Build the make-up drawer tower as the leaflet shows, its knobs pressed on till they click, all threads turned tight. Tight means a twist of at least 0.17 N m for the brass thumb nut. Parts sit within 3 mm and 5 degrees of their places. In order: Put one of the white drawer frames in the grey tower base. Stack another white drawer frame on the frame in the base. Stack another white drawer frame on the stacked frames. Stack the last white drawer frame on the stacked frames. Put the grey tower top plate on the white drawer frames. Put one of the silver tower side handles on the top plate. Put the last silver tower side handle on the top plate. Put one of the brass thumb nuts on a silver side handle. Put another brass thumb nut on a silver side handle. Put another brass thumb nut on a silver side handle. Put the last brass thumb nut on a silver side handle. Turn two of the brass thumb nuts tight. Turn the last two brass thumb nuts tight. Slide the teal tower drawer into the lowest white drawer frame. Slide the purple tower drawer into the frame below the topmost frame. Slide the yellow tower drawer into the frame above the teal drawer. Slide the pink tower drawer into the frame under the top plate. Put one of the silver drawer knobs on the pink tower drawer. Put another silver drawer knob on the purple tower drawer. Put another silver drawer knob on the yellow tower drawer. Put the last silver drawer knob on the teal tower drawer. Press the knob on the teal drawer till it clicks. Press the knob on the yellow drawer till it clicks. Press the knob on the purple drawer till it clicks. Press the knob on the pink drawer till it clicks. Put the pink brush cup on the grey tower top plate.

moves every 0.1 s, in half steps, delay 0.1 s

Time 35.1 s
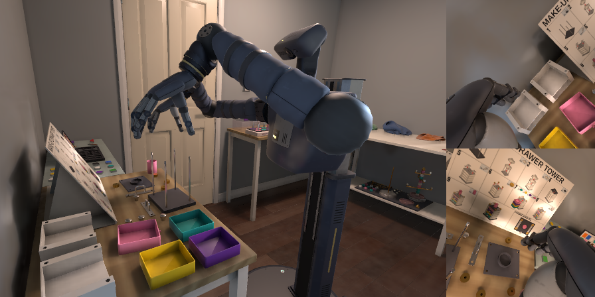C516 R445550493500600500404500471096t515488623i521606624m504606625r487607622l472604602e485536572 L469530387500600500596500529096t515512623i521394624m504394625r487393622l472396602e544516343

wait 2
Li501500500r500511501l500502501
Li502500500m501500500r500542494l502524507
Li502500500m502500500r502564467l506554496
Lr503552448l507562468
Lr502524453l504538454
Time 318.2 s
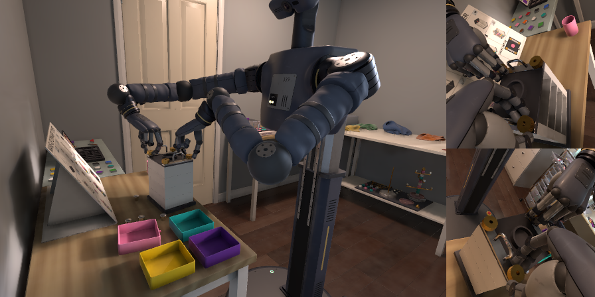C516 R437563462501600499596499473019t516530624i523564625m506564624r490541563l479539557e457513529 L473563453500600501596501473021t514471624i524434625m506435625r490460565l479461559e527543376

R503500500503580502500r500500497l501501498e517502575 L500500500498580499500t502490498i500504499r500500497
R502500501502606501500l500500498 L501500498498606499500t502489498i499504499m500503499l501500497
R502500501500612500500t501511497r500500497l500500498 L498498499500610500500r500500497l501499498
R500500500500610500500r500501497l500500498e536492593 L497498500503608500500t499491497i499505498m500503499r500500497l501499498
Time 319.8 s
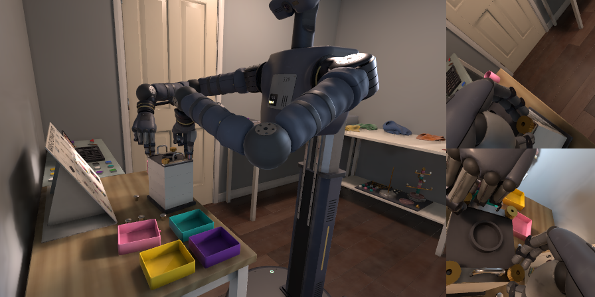C516 R438563462500600500529500404024t515527624i524566625m506566624r491541558l479540553e466511555 L473563453500600499529499404023t515472624i524434625m506434624r490460560l478460554e524532369

R501500498500392500500t500503500i500499501m500498501r499499507l500499506 L500500500500392500500t500498500m500501501r500500506l501501505
R500500500500390500500t500504500i500497501m500497501 L500500500499390502500t500497500i500503500m500503501
R500500500500392500500i500496500e475494403 L500500500499392502500t500499500i500499500m500499500
R501498498500428500500t500503499i500500499m500500499 L500498500502426501500t500496499i500501500m500500499r500499500
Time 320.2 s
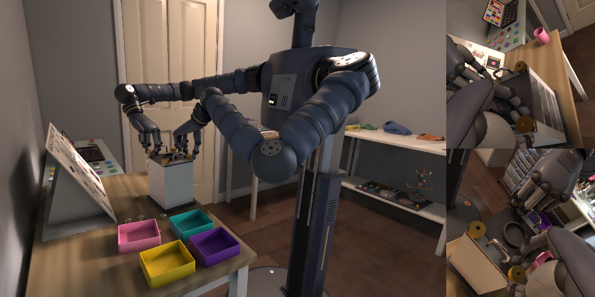C516 R438563462501600499588499453022t515528624i524565626m506565625r490540565l479539559e459513537 L474563453500600500588500453021t515471624i524435625m506435625r490460565l479461559e528541372

R500498497502476501500t500507498i499499499m500499499r500501498l500501498 L502500501500474500500t501491498i499503500m500502499r500500497l500500498
R500502500503536502500t500511497i499498499m500498498r500500497l501500497 L500502500498536499500t501489497i499504499m500504499
R500500500502584501500t500511497l501501497 L500500500497586500500i499504499r500500497l501500497
R502500501500608500500t500511497i500496499m500497499r500500497l501501497e527500601 L500500500500606500500t501490498i500504499r500500497l501499497
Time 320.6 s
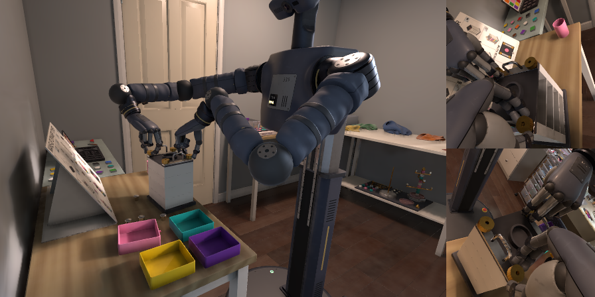C516 R438563462500600500590500456019t515529624i523564625m506563624r490540563l479539557e457512531 L474563453500600500590500455018t516469624i523436625m506436624r490460563l479461557e528543375

R502500501500612500500r500500497 L499500502500610500500i500505499m500503499r500500497
R502500501500610500500t503510498l500500498 L499498502501608498500r500500497l500500498
R502500501499606502500t504510498r500501497l500500498 L500500500501606498500t500490497r500500497l500500498
R502498501499598502500l500500498 L499500502503598500500l500500498
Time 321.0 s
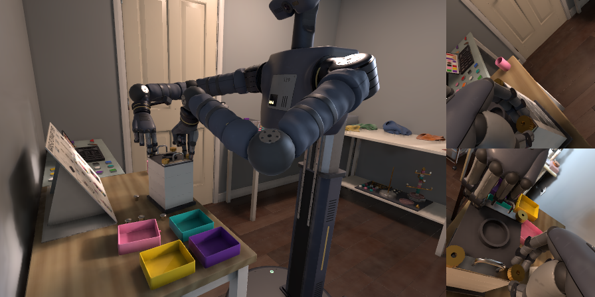C516 R437563462501600501532501405018t514530624i524563625m506563624r490540560l479540555e463512550 L473563453501600499532499405018t516469624i524436625m506437624r491460560l479460554e526535369

R503498500497588500500t504511497i499496499m500497499r500501497l500501498e524480547 L500500500503588500500
R503498500497578500500t503508498i499496499 L502498501502576501500t500493498i499503499m500502499r500499499
R501498498499552502500t501503500i500499500m500499500r500500501l500500501 L502500501500552500500t500497500i500501500m500501500r500499500
Rt500499500i500501500m500501500 Lt500501500i500499500m500499500r500500501l500500501
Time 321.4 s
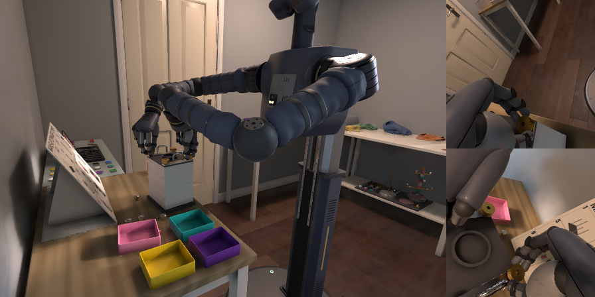C516 R437563462501600500472500404018t515531624i524564625m506563624r490541557l478541552e468509560 L473563453500600500473500404018t516470624i524436625m506437624r491460558l479460553e519531376

R501500498500478500500t500498500i500502500m500502500 L502500501500476500500t500501500i500497500m500497500
R501500498500440500500i500502500m500503500 L501500498500440500500t500502500i500497500m500497500
R501500498500420500500t500499500m500502500 L502500497500420500500i500498500m500499500
R501498498499410502500e479526455 L501500498499410502500
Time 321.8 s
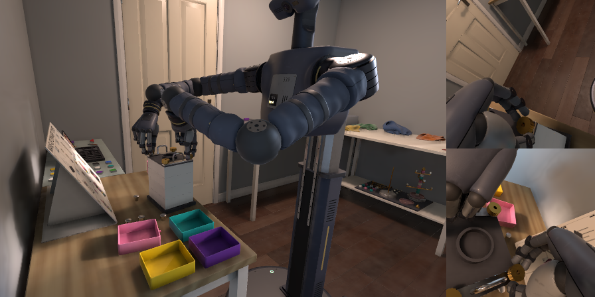C516 R438563462500600500495500400023t514528624i524566625m506565624r490541559l478540554e468509559 L473563453500600500495500400024t515472624i524433625m506434624r491460559l479460554e520532375

R500500500499404502500 L500500500499404502500t500501500m500499500r500500502l500500502e537536479
R500500500500396500500t500499500r500499501l500499501 L500500500500398500500i500499500m500499501r500500503l500501504e536554503
R500500497500390500500t501503500i500498500m500499501r500499507l501499506 L501500498500390500500t499497500i500502500m500501501r499500507l500501506
R500500497500386500500i499500500m500501500l501499505 L501500498500386500500t500496499i500501500m500499500r499500505l500500504
